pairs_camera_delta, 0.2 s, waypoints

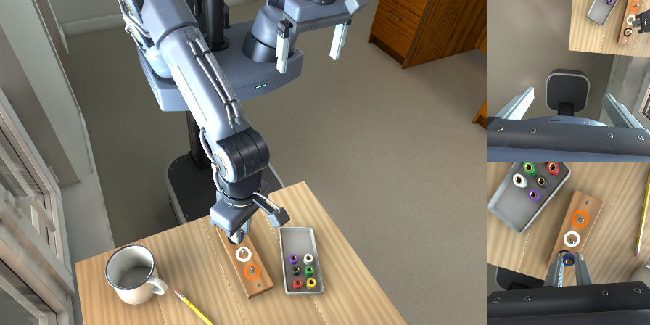R -7 139 719, -1 67 74, -64 56 -53, 17. L 127 -202 703, -1 67 74, -91 30 -29, 110. Camera 701, 2 -67 -74

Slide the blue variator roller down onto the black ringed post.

R: position x=-10 y=-11 z=+18 rotation rx=+0.2 ry=+0.3 rz=+0.4 grip=-17 | L: position x=+0 y=+0 z=+0 rotation rx=-0.1 ry=+0.0 rz=+0.0
